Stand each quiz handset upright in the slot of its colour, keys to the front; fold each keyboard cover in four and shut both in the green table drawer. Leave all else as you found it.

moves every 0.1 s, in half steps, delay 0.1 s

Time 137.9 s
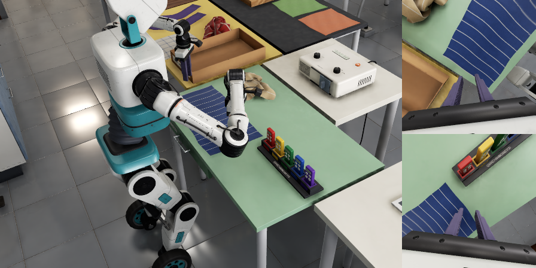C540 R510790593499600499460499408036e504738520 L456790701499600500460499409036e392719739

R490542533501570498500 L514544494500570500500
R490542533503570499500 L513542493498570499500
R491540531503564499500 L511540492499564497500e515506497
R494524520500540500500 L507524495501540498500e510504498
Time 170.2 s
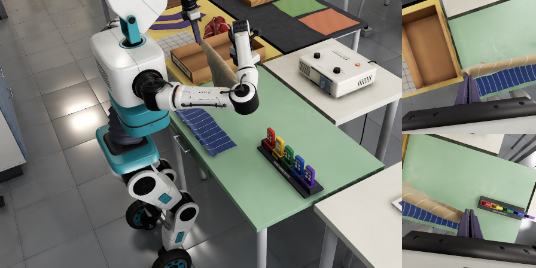C540 R525745608511599508557500418003e515702531 L474745709513599504532500405002e403705738

hold
hold
hold
hold
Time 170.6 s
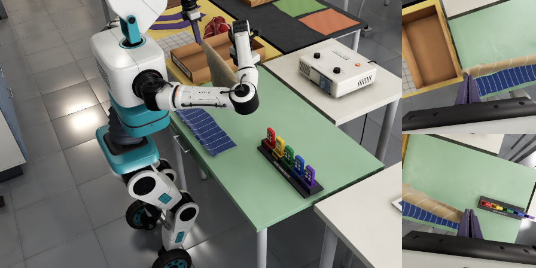C540 R525745608511599508557500418003e515702531 L474745709513599504531500405002e403705738

hold
hold
hold
hold
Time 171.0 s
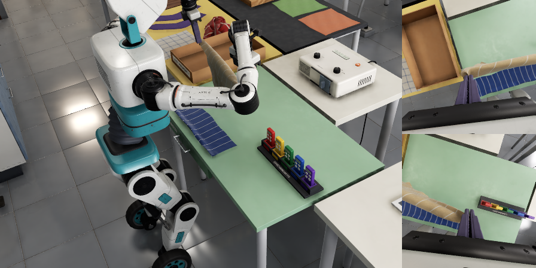C540 R525745608511599508557500418003e515702531 L474745709513599504532500405002e403705738

hold
hold
R495520497 L495518497
R491538495 L491538495
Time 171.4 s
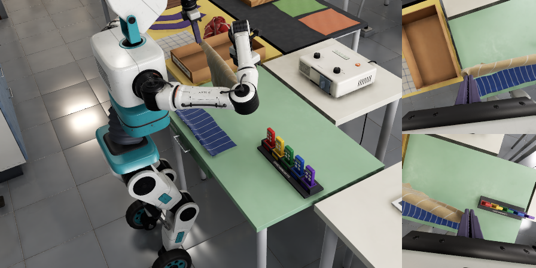C540 R525745608511599508557501418003e515702531 L474745709513599504531500405002e403705738

R490546493 L489546495
R493546496 L493546496
R509546505501500498500 L509546505501498498500
R530544515502500496500 L529546515500498496500
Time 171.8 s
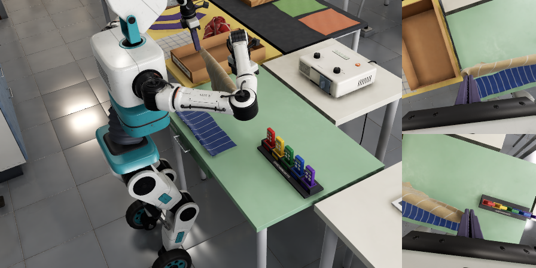C540 R523755607511599508557500418003e514706529 L473755708513599504532500405002e400708739

R551544524503498495500 L552544526501500494500
R567544532504498493500 L567544536504500493500
R575544538506500492500 L573544537505500491500
R575546538507500490500 L573544537504500488500
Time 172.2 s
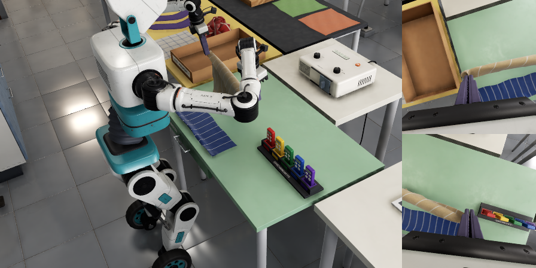C540 R535765613515598510557500418003e515710531 L484765714517598505532500405002e404713738

R573548537507500490500 L573546537504500488500e527516491
R569550535505500491500 L571550536505500491500e532512490
R568554535505500491500e505516530 L568554535505500491500
R566558534506500492500 L566558534505498491500
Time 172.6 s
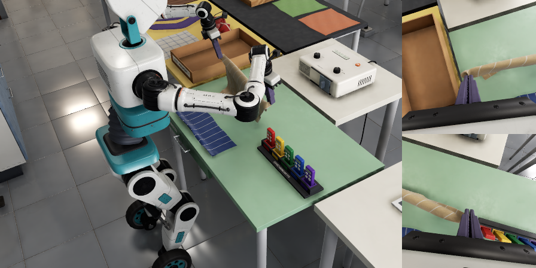C540 R550776621520597514557500418003e516715538 L500776722523597507532500405002e411716735

R566558534506500492500 L564558533503498490500
R564560533505500491500 L564560533503500490500
R565560531505500491500 L564560533505500491500
R564560533505500491500 L564560533505500489500
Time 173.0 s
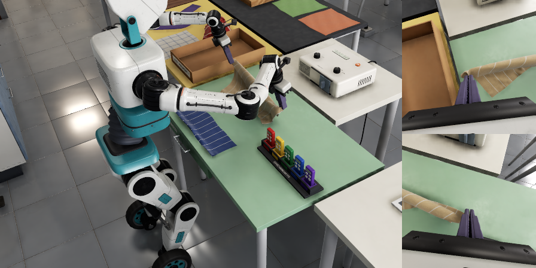C540 R564789628525595517557500418003e517720546 L514789729528595509532500405002e419722731

R564560533506500492500 L564560533504500488500
R564560533506500492500 L566560534503500490500
R568556535505500489500 L566556534505498491500
R564552533505500489500 L562552532505498489500
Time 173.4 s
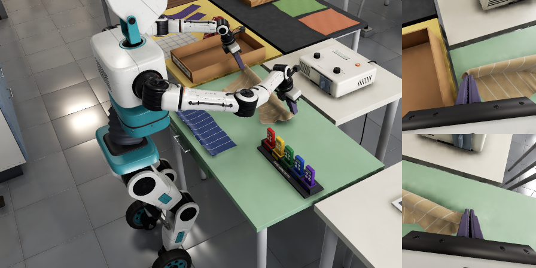C540 R578803635529593521557501418003e516727558 L528803736534593511531499405002e429729724

R539530520505500491500 L541530521
R514508507
L504496502502500496500
hold
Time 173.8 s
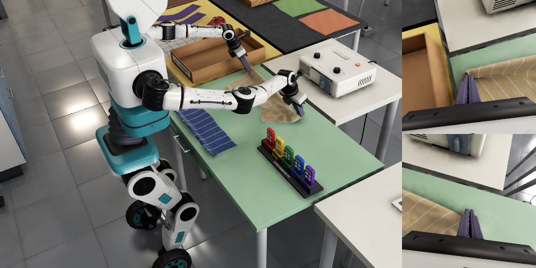C540 R585808638534591523557500418003e514730567 L535808739538592513532500405002e437732716

hold
hold
hold
R500500500500500500535
L500500500
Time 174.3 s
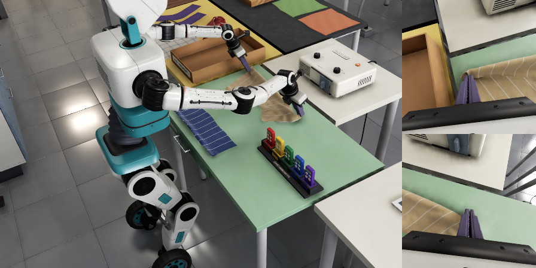C540 R585808638534591523557500418003e514730567 L535808739539591513532500405002e436732717

hold
hold
hold
hold
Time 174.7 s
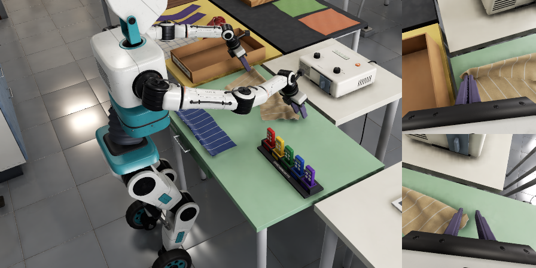C540 R585808638534591523557500418038e514730567 L535808739539591513532500405002e436732717

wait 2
R497464501
R489434503501504503500
R463446502502522514500
R433480504502540528500
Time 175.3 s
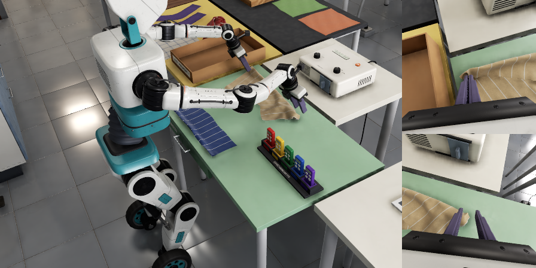C540 R583799638533592523554501416038e515727565 L535808739539591513532500405002e436732717

R416500507499552533500
R404510507496560534500
R402514506494562533500
R405514506491560531500
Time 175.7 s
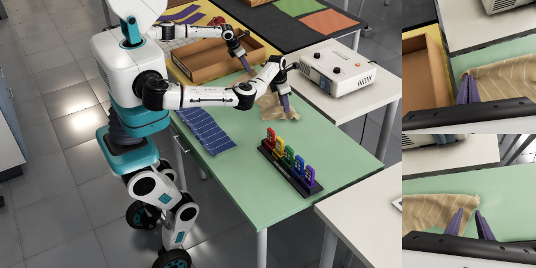C540 R564800640517598512515509402038e516725566 L535808739539591513532500405002e436732717

R412510505490558529500
R424508504490550524500
R451506504493530514500
R479504503
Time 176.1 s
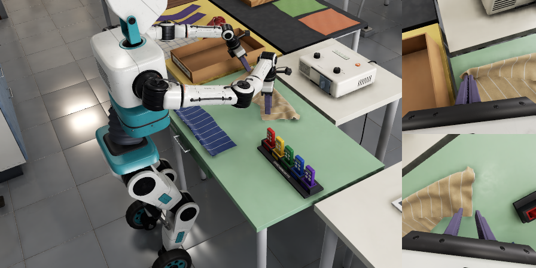C540 R547802641501600501475501403038e514727572 L535808739539591513532500405002e436732717

hold
hold
hold
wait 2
R489520512500488500500
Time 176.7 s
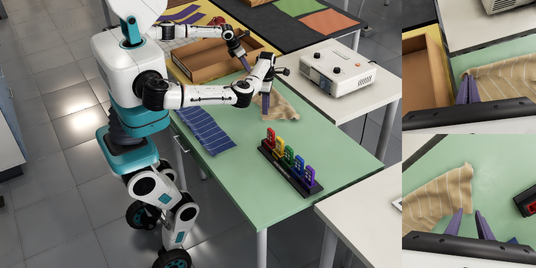C540 R546802641500600500473500404038e514727573 L535808739539591513532500405002e436732717

R482542522500480500500
R485552517500486500500
R495546506
R500534500
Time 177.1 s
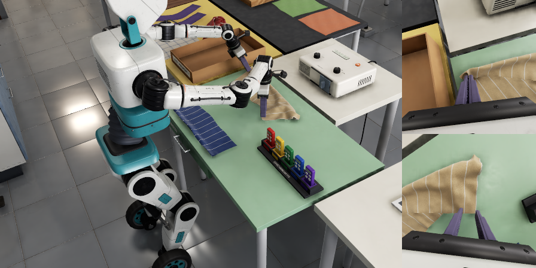C540 R543809644500600500482500402038e512731576 L535808739539591513532500405002e436732717

R500520500
R500510500
R500508500500500500490
R500508504
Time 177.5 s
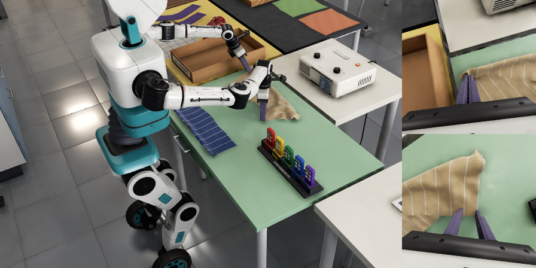C540 R543813644500600501482501402038e511732577 L534808739539591513532500405002e436732717

R500508509500500500490
R501508512
R501508512
R501508512500500500490
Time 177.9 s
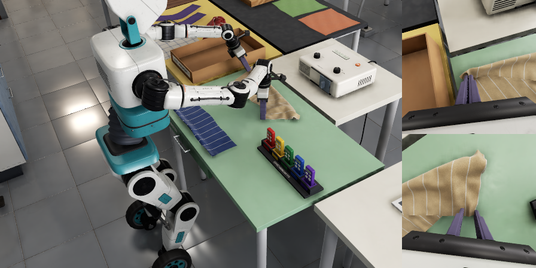C540 R543813646500600500482500402028e510732579 L534808739539591513532500405002e436732717

R500508513500500500490
R498508513500500500490
R499508511
R500508509
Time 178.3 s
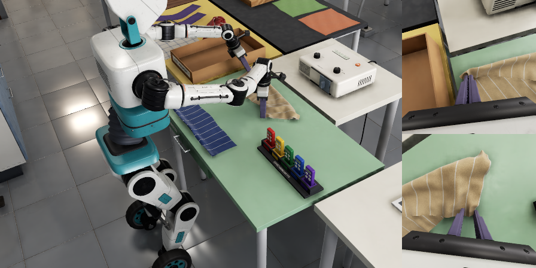C540 R543813648500600500482500402028e509732583 L534808739539591513532500405002e436732717

R500508504500500500491
R500508504502500501491
R499508502500500500495
hold
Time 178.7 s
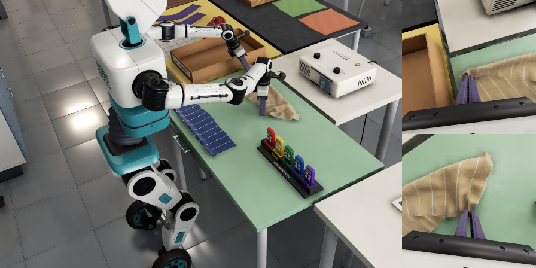C540 R543813650500600501482501402009e509732584 L535808739539591513532500405002e436732717

hold
hold
R512464499503488495500 L503462499
R524420497505478487500 L505424498501500498500e486462522
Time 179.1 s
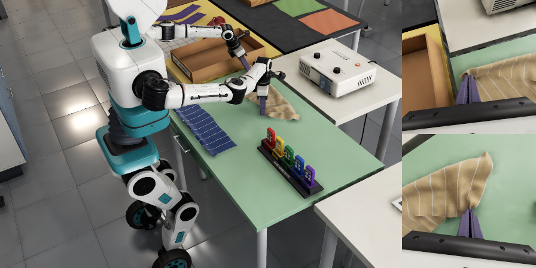C540 R543813650501600501482501402003e508732585 L535808739539591513532500405002e436732717

R531394496506476483500 L504406497502500496500e487454525
R528396494505476485500e523458464 L502410496
R531398496504476484500 L504412497499500497500
R534398495502476483500 L505410498500500496500
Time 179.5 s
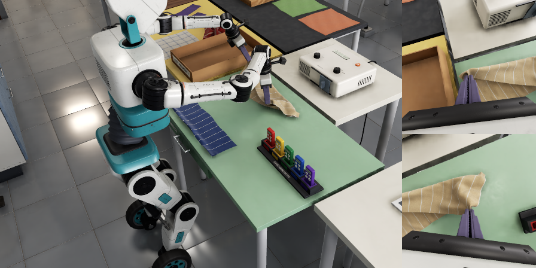C540 R549794649511599506500506400003e514723576 L535790739540590514532500405002e434724722

R539400495502476483500 L506410496
R545406496502474483500 L507412495501500498500
R556412495503470481500 L509418496502500496500
R568414494506468480500 L512422495502500496500
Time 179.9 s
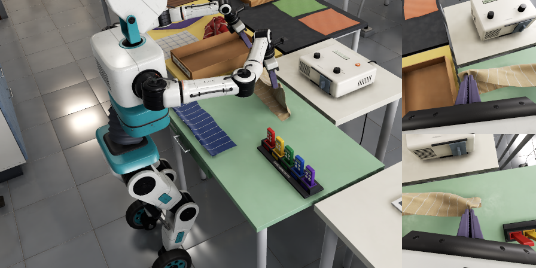C540 R558772648523597511520506402003e517713571 L537770738543589514532500405002e433716724

R580418493506468479500 L513424493502500496500e509462496
R587424493506468476500 L516426490502500496500e510462494
R591426493504468475500 L515430492502500496500
R587430493504470475500 L514434494500500496500
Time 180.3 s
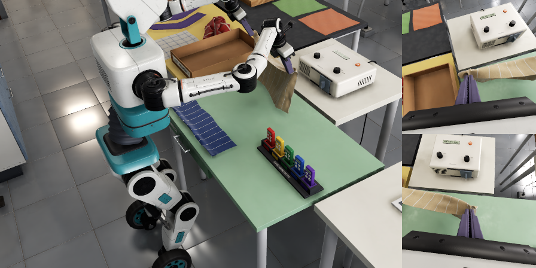C540 R574754647534592521544505410003e517706567 L539754736545588515532500405002e435709723

R552458495502480483500 L509458496
R517484497 L504486497501498498500
hold
hold
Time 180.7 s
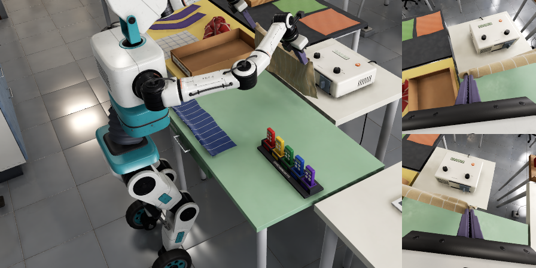C540 R586744646541587529557500418003e517702566 L541744735547587516532500405002e437705721

hold
hold
R501502498
R501504498
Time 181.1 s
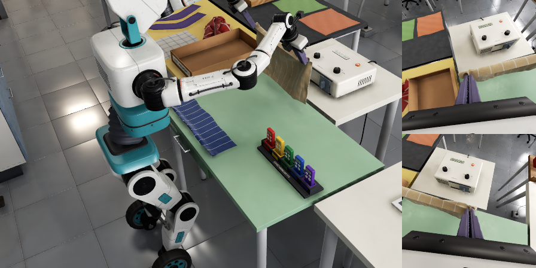C540 R586744646541587529557500418003e517702566 L541744735547587516532500405002e437705721

hold
L499500502
hold
hold
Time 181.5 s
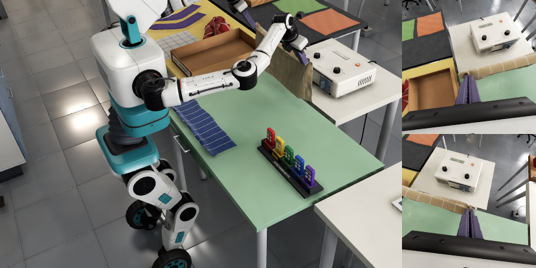C540 R586745646541587529557500418003e517702565 L541744735547587516532500405002e437705721

hold
hold
hold
hold
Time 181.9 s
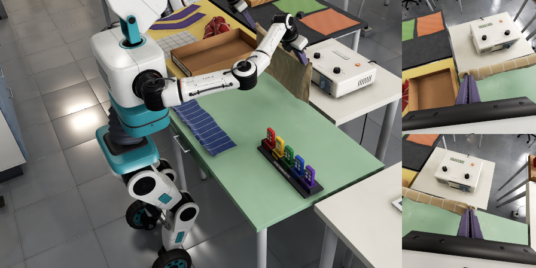C540 R586745646541587529557500418003e517702565 L541744735547587516532500405002e437705721

hold
hold
hold
hold
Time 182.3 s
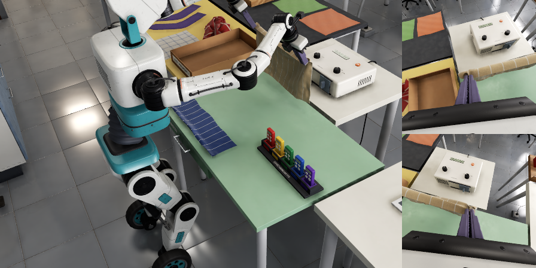C540 R586745646541587529557500418003e517702565 L541744735547587516532500405002e437705721

hold
R479526492499500502500 L483528489500500504500
R459554484495500504500 L463554476499500506500
R442560473494500508500 L445560467497500510500
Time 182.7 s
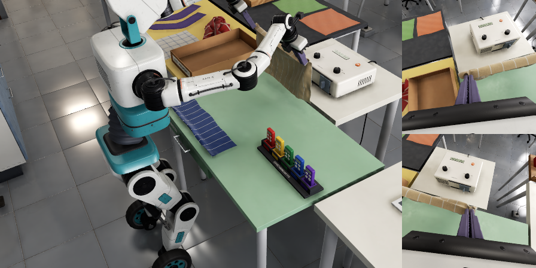C540 R584747645541587528557500418003e518703564 L540747735546587516532500405002e436706722

R431550467493500510500 L432550465495500511500e455518531
R429546464493500510500 L427548463495500511500e456512529
R429550464495500511500 L427550463495500511500
R430552466495500511500 L429554464496502512500
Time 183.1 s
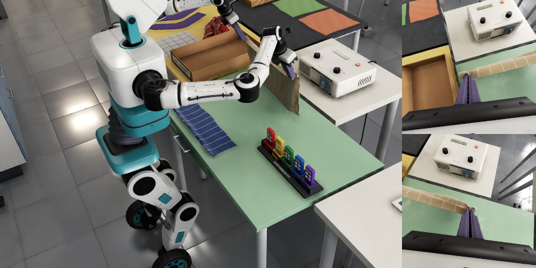C540 R571759638536590524557499418003e518709553 L526758727541590514533500405002e426711729

R430554466493500510500 L431554463496502512500
R431556467494498508500 L435556465495500511500
R436562467495498509500 L436560467495500509500
R439562469495500509500 L438562468495500509500
